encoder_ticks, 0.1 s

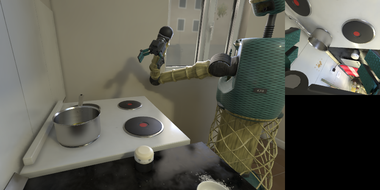R joints 153 114 75 138 77 104 14, 430 -590 272, 65 -19 -73, 2 97 -24, 112. Torso joints 615. Camera 1214 -228 361, -85 -43 -31, -46 89 1
3784,3342,2905,3616,2927,3226,2212,112,615

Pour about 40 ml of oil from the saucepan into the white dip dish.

3776,3311,2874,3559,2975,3203,2151,112,615
